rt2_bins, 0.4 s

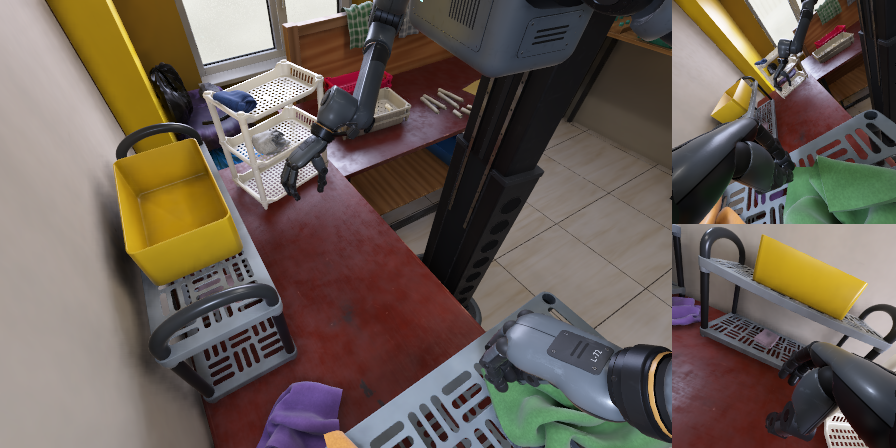R 381 -84 166, 5 26 -96, 99 9 8, 50, tips 17 14 123, 27 80 125, 6 80 124, -16 80 121. L 265 481 331, 0 0 -100, -38 93 0, 0, tips 16 -42 123, 24 -52 125, 6 -51 124, -13 -51 121. Base. Camera 500 534 743, -19 -63 -75, -94 33 -3

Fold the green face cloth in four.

0 128 128 128 128 128 128 123 128 128 128 128 128 128 128 128 128 128 128 128 128 130 125 124 127 128 187 127 146 129 130 110 129 128 115 129 127 116 128 128 128 128
